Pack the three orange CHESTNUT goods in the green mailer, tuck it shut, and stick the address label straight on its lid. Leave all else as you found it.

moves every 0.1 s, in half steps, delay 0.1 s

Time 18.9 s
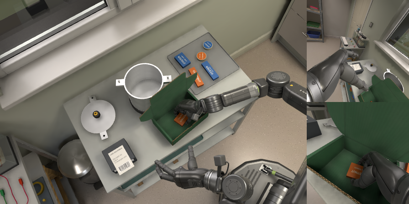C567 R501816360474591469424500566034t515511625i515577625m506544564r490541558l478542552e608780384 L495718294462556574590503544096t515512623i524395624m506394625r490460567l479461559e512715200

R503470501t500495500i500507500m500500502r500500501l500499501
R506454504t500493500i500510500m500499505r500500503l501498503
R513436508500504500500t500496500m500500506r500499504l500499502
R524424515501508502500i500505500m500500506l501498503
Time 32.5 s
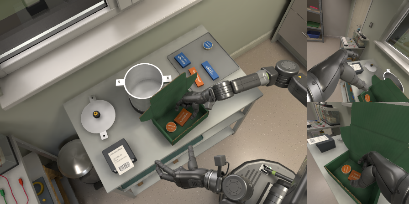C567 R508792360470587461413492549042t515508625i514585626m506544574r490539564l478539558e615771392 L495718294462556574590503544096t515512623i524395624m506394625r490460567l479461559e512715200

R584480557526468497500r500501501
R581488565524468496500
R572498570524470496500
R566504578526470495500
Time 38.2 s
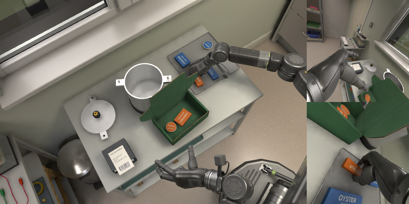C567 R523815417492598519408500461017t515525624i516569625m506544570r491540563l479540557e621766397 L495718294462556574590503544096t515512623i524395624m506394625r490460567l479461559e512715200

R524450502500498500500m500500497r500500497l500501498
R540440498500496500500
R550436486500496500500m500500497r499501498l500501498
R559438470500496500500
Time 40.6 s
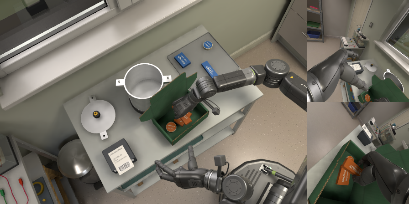C567 R502797360488598517417500444018t515525624i515569625m506545565r490542558l478541553e601760388 L495718294462556574590503544096t515512623i524395624m506394625r490460567l479461559e512715200

hold
hold
R503496503
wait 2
Rt501508499r500501499
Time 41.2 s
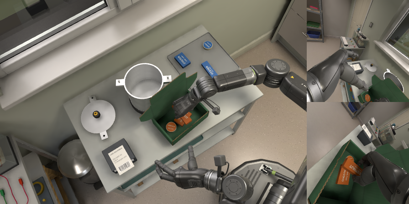C567 R503797360488598517417500444018t515525624i515569625m506545565r490542558l478541553e601760388 L495718294462556574590503544096t515512623i524395624m506394625r490460567l479461559e512715200

hold
hold
R502506499
R503516501
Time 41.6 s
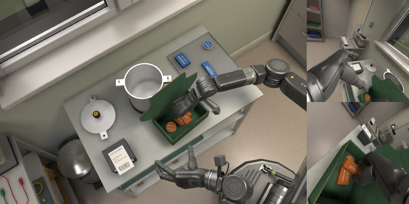C567 R503797360488598517417500444018t515525625i515569625m506545565r490542557l478541553e601760388 L495718294462556574590503544096t515512623i524395624m506394625r490460567l479461559e512715200

R501528502
R499536503
R501542502e501514496
R501544502
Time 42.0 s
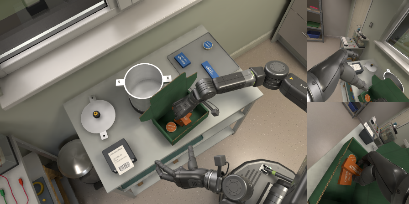C567 R502803360488598517417500444018t515525625i515569625m506545565r490542557l478541553e601763387 L495718294462556574590503544096t515512623i524395624m506394625r490460567l479461559e512715200

R501534502
R502526499
R503514501
R503506501
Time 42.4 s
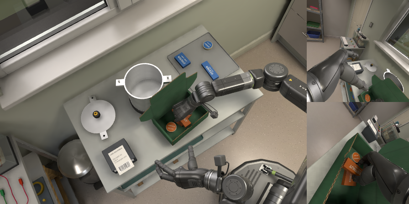C567 R502810361488598517417500444018t515525625i515569625m506545565r490542557l478541553e601766387 L495718294462556574590503544096t515512623i524395624m506394625r490460567l479461559e512715200

hold
R502498499
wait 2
R503496501t501504499i500496499 L503494501t500495501i500509501m500506500
R503494501t499500500i500499500 Lt500489501i500514501m500511500
Rt500499500i500501500 L504498505499502503500t500489501i500514500m500512500
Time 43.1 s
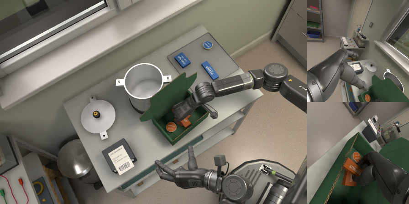C567 R502811361488598517417500444018t515524625i515570625m506545565r490542557l478541553e602767386 L495718294462556574590503544096t515511623i524397625m506395625r490460567l479461559e512715200

Rt500498500i500502500 L504502511497504503500t500488500i500511500m500512500
R502494499t500498500i500502500 L501504521495506504500t500488500i500512500m500512500
R502488499t500497500i500503500 L499504528494510506500t500487500i500513500m500512500
R502474499t500493500i500506500m500499504r500498502l500499502 L498506537493514509500t500487500i500505500m500512500
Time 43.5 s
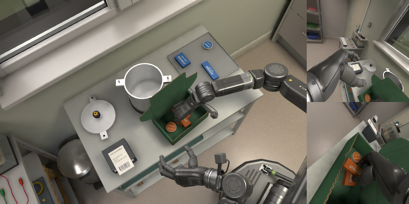C567 R502811361488598517417500444021t515522625i515572625m506545565r490542557l478541553e602766387 L495718296463556574591505542069t515496624i524414625m506411625r490460567l479461559e511715201

R504458499t500494500i500505500m500500506r500498504l501498503 L498506541491516510500t500496500i500505500m500505500
R506440500500504500500t500496500m500499507r500497504l501499505 L498506543491516510500t500497500i500502500m500505500
R508428499496506501500m500500505r500500506 L498506543489516510500t500497500
R511426502492510503500m500500504r500500504l500500503 L499506545490516512500t500493499i500503499m500504499r500500499
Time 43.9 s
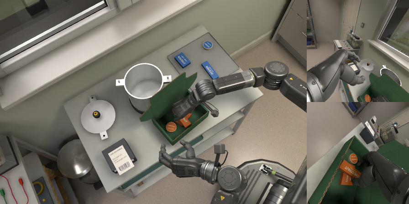C567 R502803360488598517417500444030t515516625i515577625m506544570r490540561l479539556e601763387 L494720304467559574594513532050t515486624i524423625m506421625r490460567l479461559e510715205

R517432505488516502500m500500502r500501503 L498506543491516512500t500499500i500501500m500501500
R522442509482524504500r500500502l500500502e525482521 L497508546491516512500t500496500i500502500m500503500e494496524
R526454512479528507500 L497506544491516510500t500501500i500499500m501500500
R526462514479530507500 L499506545489516510500i500499500
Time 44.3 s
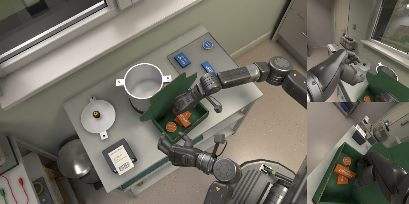C567 R504791361488599512412495452030t515516625i515577625m506544574r490540565l478539559e604758391 L493722312470561573595521521043t515482624i524425625m506424625r490460566l479461559e508715210

R526464514479530506500 L498506543489516510500
R525466517477530506500 L498508543491516512500
R526466518477532508500 L497508544491516512500
R528468520477532508500 L498508543489516510500
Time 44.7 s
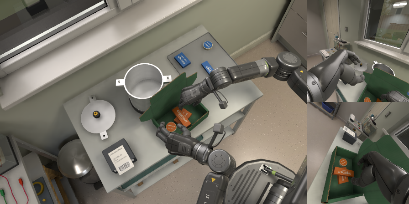C567 R510782364483599498404483476030t515516625i515577625m506544574r490540566l478539560e612759395 L492724323474565572595531507044t515482624i524424625m507424625r490460566l479461559e507715215

R528466520477530506500 L497506544489516510500
R527468522477530506500 L498506543491516512500
R525472523479530506500 L498506543491516512500e499494526
R525472527479532507500 L497506544491516510500
